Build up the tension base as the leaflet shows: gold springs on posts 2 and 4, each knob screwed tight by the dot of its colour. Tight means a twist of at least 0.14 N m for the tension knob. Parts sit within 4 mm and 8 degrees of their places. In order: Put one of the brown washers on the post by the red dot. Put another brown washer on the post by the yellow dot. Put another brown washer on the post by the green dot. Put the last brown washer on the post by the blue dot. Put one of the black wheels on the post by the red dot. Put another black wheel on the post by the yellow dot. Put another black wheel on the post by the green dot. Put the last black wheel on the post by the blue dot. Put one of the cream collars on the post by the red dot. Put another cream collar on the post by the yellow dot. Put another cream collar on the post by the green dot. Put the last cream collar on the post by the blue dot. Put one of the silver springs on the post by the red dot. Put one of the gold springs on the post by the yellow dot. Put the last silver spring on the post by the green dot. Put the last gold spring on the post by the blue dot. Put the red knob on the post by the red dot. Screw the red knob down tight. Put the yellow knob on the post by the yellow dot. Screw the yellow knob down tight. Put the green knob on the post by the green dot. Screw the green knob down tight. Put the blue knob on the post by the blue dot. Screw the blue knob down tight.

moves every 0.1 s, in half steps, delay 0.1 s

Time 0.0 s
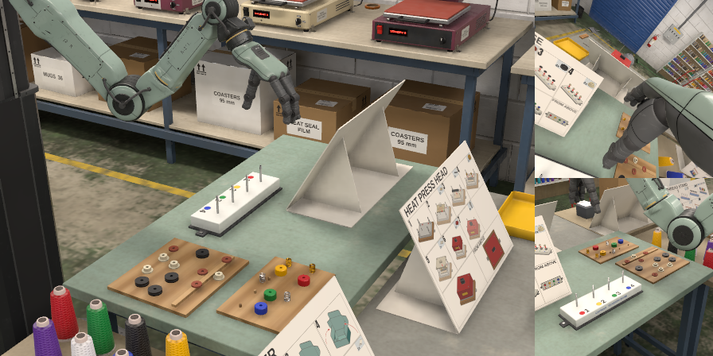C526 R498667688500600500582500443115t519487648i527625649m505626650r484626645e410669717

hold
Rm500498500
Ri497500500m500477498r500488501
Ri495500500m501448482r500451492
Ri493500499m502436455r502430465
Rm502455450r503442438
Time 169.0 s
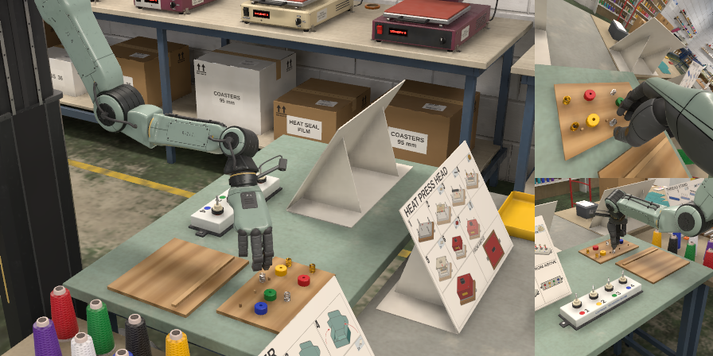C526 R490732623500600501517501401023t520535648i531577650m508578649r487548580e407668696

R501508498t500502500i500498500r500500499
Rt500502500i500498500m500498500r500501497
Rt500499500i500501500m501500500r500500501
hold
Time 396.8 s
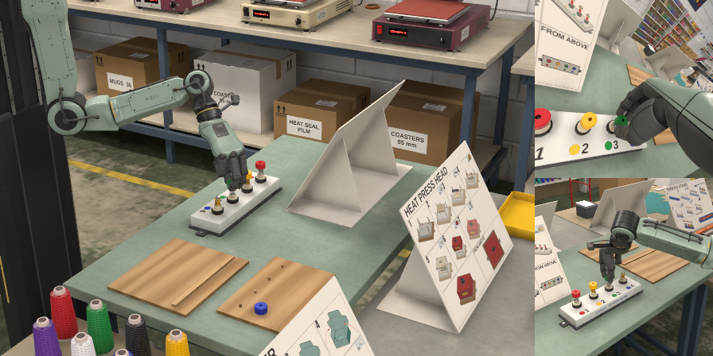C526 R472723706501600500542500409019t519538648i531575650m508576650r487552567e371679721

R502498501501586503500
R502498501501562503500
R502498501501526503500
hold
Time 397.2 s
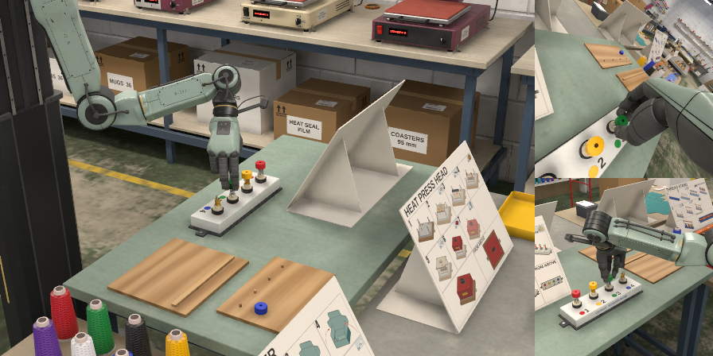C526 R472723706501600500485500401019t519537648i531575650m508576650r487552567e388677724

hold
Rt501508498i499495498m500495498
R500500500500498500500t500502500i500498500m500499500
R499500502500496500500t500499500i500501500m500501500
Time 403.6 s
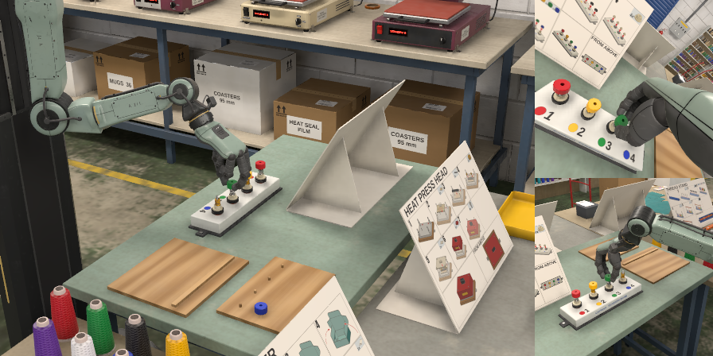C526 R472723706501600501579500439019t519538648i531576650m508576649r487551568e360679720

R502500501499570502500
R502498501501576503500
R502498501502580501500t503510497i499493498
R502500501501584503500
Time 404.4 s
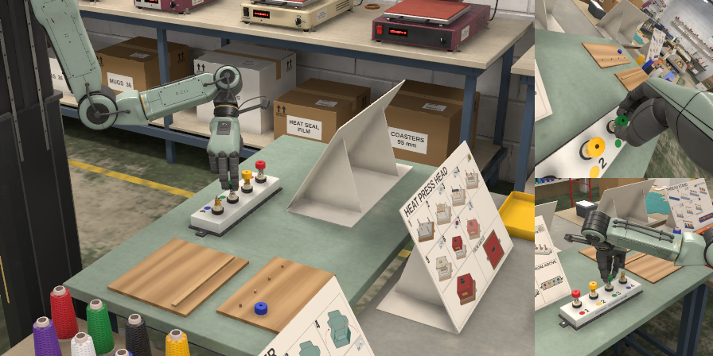C526 R472724706501600499484500401019t519537648i531575650m508576649r487551568e388677724

hold
R500498500500498500500t501506499i499497499m500497499
R502500501500498500500t500501500i500499500m500499500
R501500503500496500500t500499500i500501500m500501500
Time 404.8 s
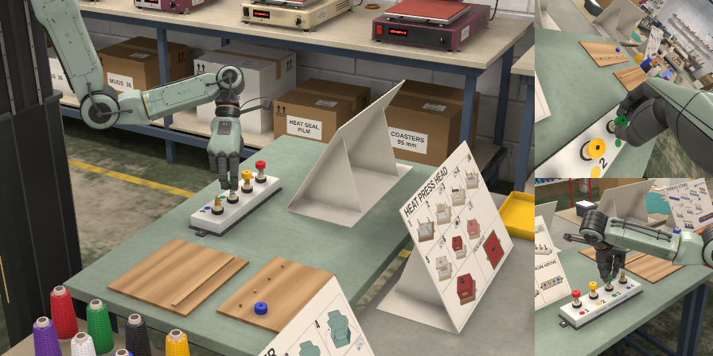C526 R472723706500600500483500401019t520537648i531575650m508576649r487551568e389677724

hold
R500500500500496500500t500499500i500501500m500501500
R500500500500490500500t500499500m500501500
R500500500500462500500t500498500i500502500m500503500
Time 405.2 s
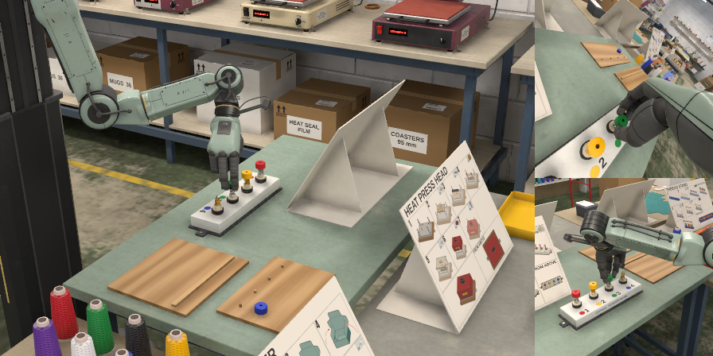C526 R472723706500600500486500401023t519536648i531577650m508577650r487551568e388677724

R497500501500432500500
R496500500500418500500
R495500497500418500500i500501500r500500501
R497500496501424498500t500499500i500501500r500498506
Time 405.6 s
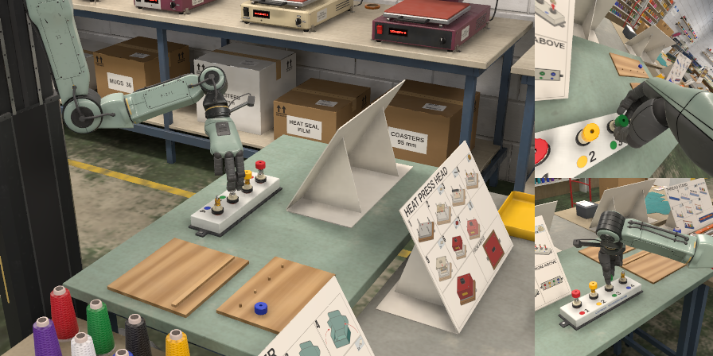C526 R472723707499600500529500404027t519534648i531579650m508580650r487551568e376679721

R498500499501428498500t500498500i499501500r500499506
R500500500501434498500i499501500m500501500r500499507
R498500499499440497500t500498501r500499506
R496500498499444497500r500498505
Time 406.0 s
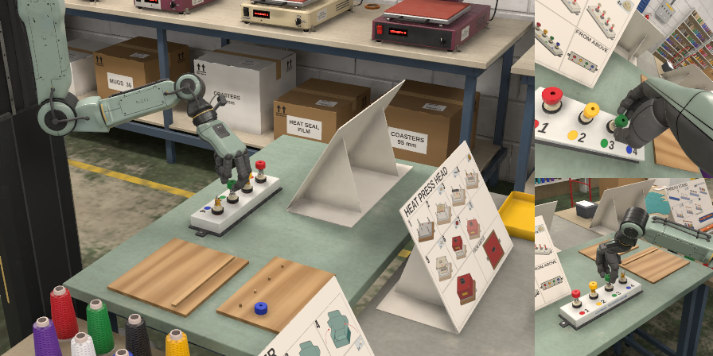C526 R472723706499600500575501434029t519532648i531580650m508581650r487550574e362679720

R499500497501446498500r500499503
R499500497501446498500
R501500498501448498500r500500501
R501500498501448498500
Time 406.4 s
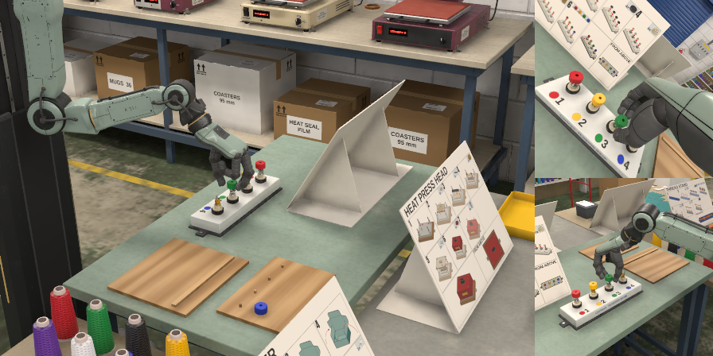C526 R472723706500600500596500471031t519531649i530581650m508581650r487548579e357679721

R501500498500446500500
R499500497500446500500
R499500497502444501500
R501500498502440501500
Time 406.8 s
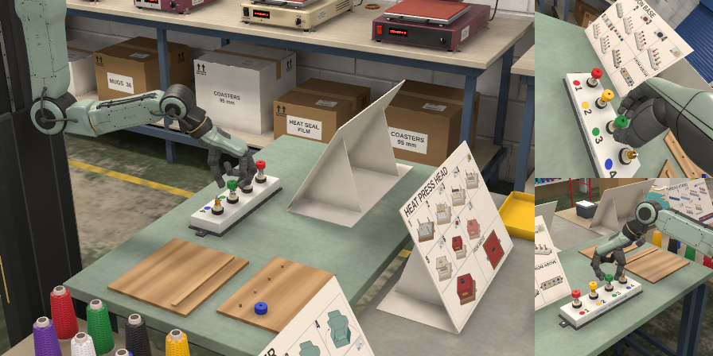C526 R472723706500600500599500512031t519531649i530581650m508581650r487548580e361679721

R501500498500438500500
R501500498499432502500
R501500498499426502500
R501500498501420503500
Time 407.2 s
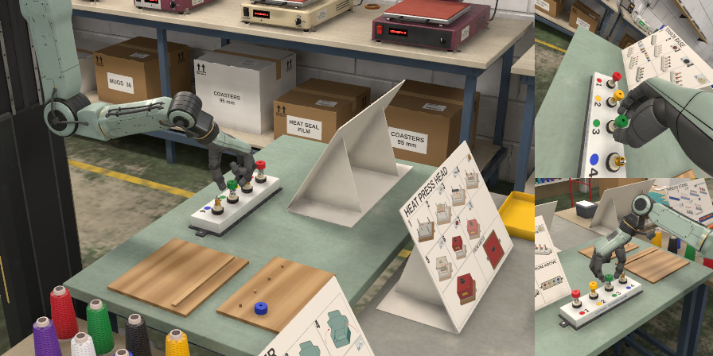C526 R472723706500600499582500557031t519531649i530581650m508581650r487548580e371679718

R501500498501416503500
R503500499501416503500
R503500499501416503500
R502500501499428502500
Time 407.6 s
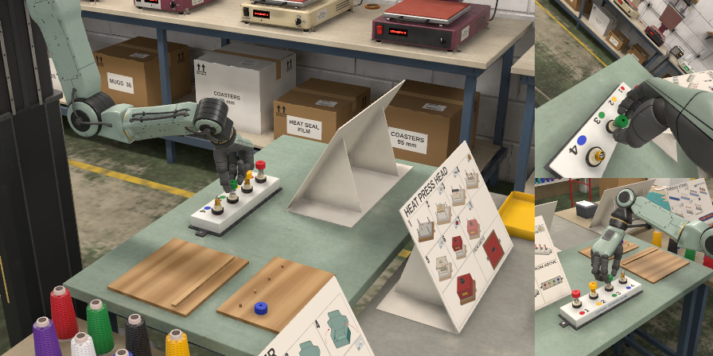C526 R472723705501600500533500594031t519531649i530581650m508581650r487548580e389676710

R500500500499460502500
hold
hold
hold
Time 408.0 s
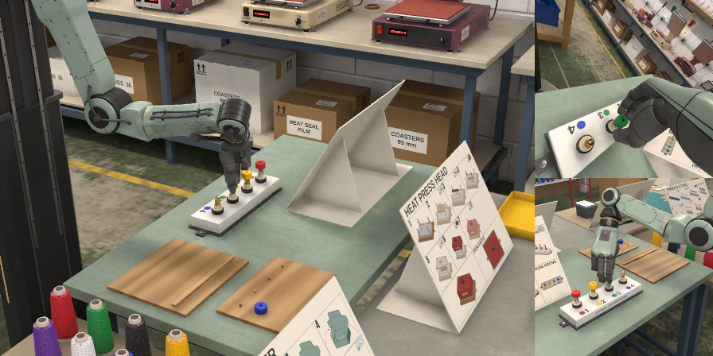C526 R472724705501600500499500600031t519531649i530581650m508581650r487548580e398673707

hold
R502500501499502502500t501504500i500497500m500498500
R502500501499504502500t501506500i500495500m500495500
Rt500506500i500495500
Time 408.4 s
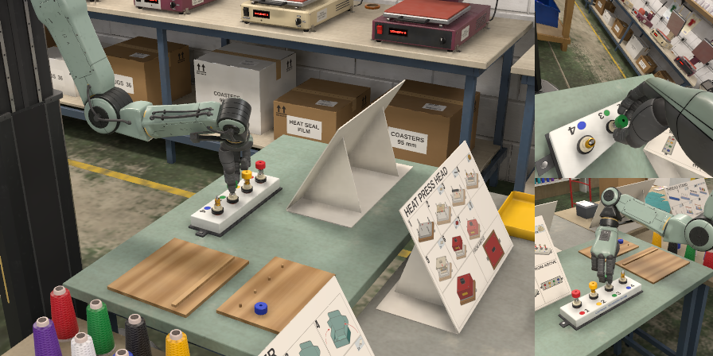C526 R472723705500600500500500600029t519532649i530580650m508581650r487548580e398673707

R498500499500502500500t500505500i500495500m500495500
R498500499500504500500t500500499i500500499m500498500
R498500499500504500500t501505498i500497499m500498499r500500499
R498500499500504500500t501510497i499495498m500496498r500500497
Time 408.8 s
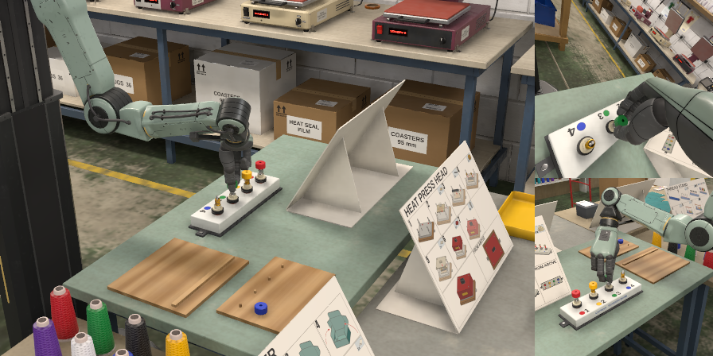C526 R472723705500600500503500600022t519536649i531577650m508577650r487548580e398673707

R500500500500510500500r500500496
R498500499500540500500r500500496
R498498499500572500500r500500497
R497498501501588498500t502509498i499495499r500500497
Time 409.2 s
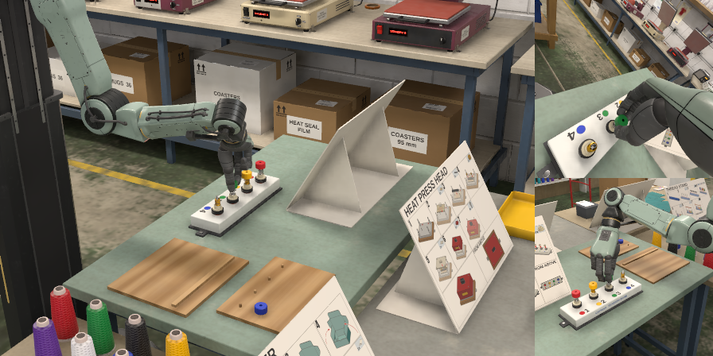C526 R472724705499600500518500598020t519538648i531576650m509577650r487548576e394675708

R497500501499590497500t502510498i499494499m499495498r500500497
R497500501498586499500t503511497m499494498r500501497
R499500502498580499500t503511497i499493498r500501497
R499500502499574497500r500501497
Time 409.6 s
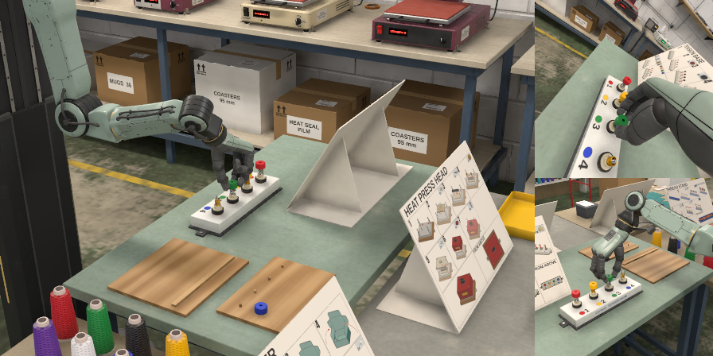C526 R472723705499600500575501566019t519538648i531577650m508577650r487549572e376679716

R500498500499566497500r500501497
R500498500499562497500
R499500502499558497500
R499498502498554499500r500502499
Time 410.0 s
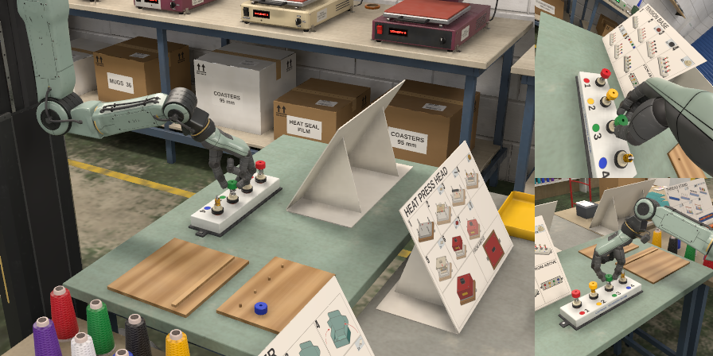C526 R472724706499600500598501520019t520538648i531576650m508576649r487550568e363679721

R499498502500552500500
R499500502500552500500
R500498500498552499500
R499498502498554499500
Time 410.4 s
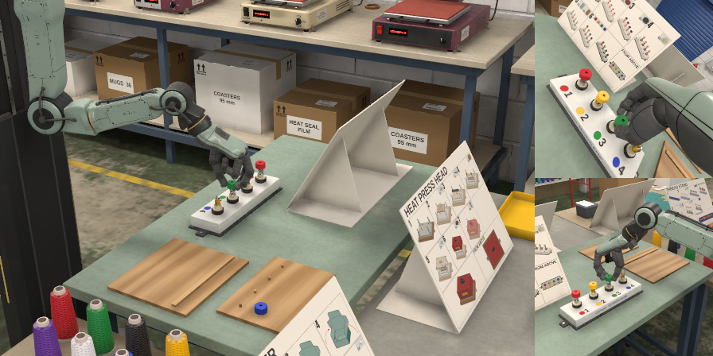C526 R472724706500600501598501479019t519538648i531576650m508576649r487552567e358679721

R501500503500554500500
R502500501500556500500
R502498501500558500500
R502498501500560500500
